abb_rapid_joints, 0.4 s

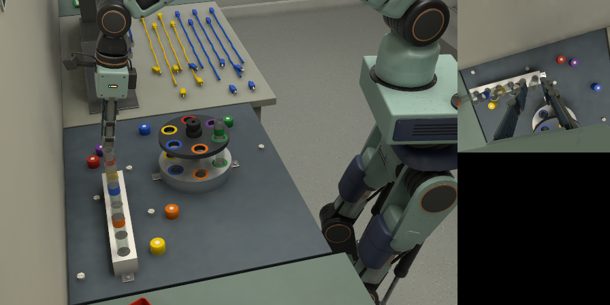R joints -13 53 -6 65 7 52 -7, 703 116 156, 17 4 -98, 22 -98 0, 35. Torso joints 421. Camera 463 1125 853, -2 -80 -59, -100 3 -1
MoveAbsJ [-12.7,53.1,-6.0,65.1,6.7,51.9,-6.7], vmax, fine, tool0;
g_MoveTo 35.0;
Set_torso [421.4];

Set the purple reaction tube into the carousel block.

MoveAbsJ [-12.7,53.0,-6.0,65.2,6.7,51.9,-6.7], vmax, fine, tool0;
g_MoveTo 0.1;
